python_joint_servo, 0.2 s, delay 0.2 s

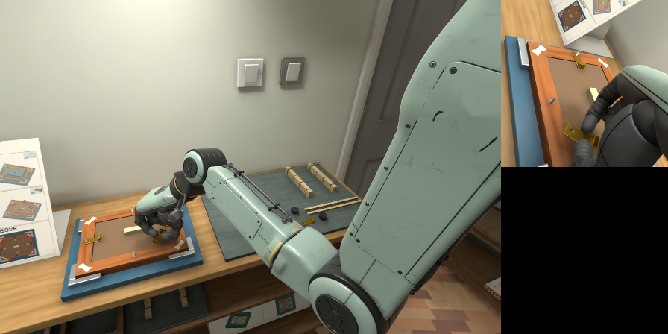R joints -11 -1 102 17 -68 -28, 536 161 66, 1 0 -100, 79 61 1, 3, tips 22 39 129, 25 69 131, 8 54 76, -13 52 67. Torso joints 815. Base. Camera 6 258 588, 71 -48 -52, -53 -85 5
arm.servo_j([-0.189, -0.010, 1.786, 0.296, -1.192, -0.497])
arm.gripper.move(0.003)
arm.move_thumb(0.022, 0.039, 0.129)
arm.move_index(0.025, 0.069, 0.131)
arm.move_middle(0.008, 0.054, 0.076)
arm.move_ring(-0.013, 0.052, 0.067)
torso.move(0.815)
base.move(0.000, 0.000, 0.000)

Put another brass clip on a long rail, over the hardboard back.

arm.servo_j([-0.177, 0.140, 1.623, 0.514, -1.361, -0.921])
arm.gripper.move(0.000)
arm.move_thumb(0.023, 0.046, 0.126)
arm.move_index(0.026, 0.063, 0.128)
arm.move_middle(0.008, 0.053, 0.076)
